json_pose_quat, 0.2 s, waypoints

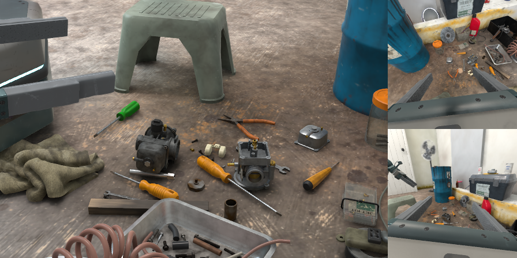R 665 -178 377, 43 90 -7, 88 -44 -19, 128. L 527 397 367, 67 -9 -74, -8 -100 5, 128. Camera 1064 -589 590, -44 75 -50, 86 51 1
{"right": {"position": [0.665, -0.178, 0.377], "rotation": [0.416, -0.653, -0.330, -0.540], "gripper": 0.128}, "left": {"position": [0.527, 0.397, 0.367], "rotation": [0.037, 0.931, -0.029, 0.361], "gripper": 0.128}}

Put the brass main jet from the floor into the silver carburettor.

{"right": {"position": [0.665, -0.179, 0.377]}, "left": {"gripper": 0.120}}
